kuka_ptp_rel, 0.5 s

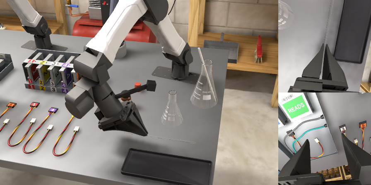R joints 0 27 71 83 88 0, 400 -293 119, -4 3 -100, 0 100 3, 75. L joints 14 36 86 69 118 -63, 432 324 44, -5 50 -86, 98 17 4, 5. Camera 1101 639 701, -73 -36 -58, -41 91 -3

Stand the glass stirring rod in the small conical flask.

L: PTP_REL {A1 -1.16, A2 -12.15, A3 -1.27, A4 3.39, A5 -2.21, A6 9.89}
L: GRIP(0.0)
